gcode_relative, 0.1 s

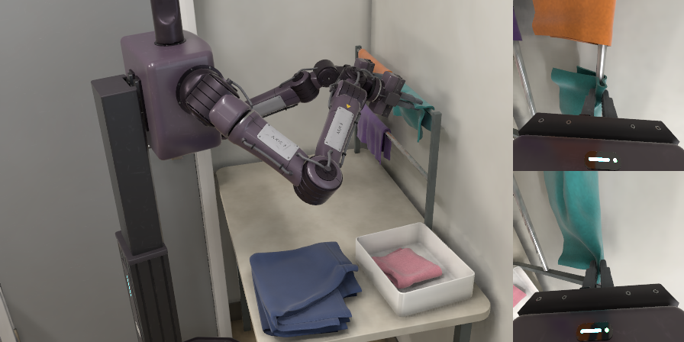R 665 -221 434, 88 -24 -42, 40 -11 91, 6. L 718 -27 428, 93 -26 -26, 25 -7 97, 12. Base. Camera -343 -1450 1081, 34 81 -47, 91 -42 -7

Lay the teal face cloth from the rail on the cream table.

T1 G91 G1 X-1.2 Y-0.1 Z0.7 A0.0 B0.0 C0.0 S3.4
T2 G91 G1 X-1.1 Y0.4 Z-0.1 A0.0 B0.0 C0.0 S9.8
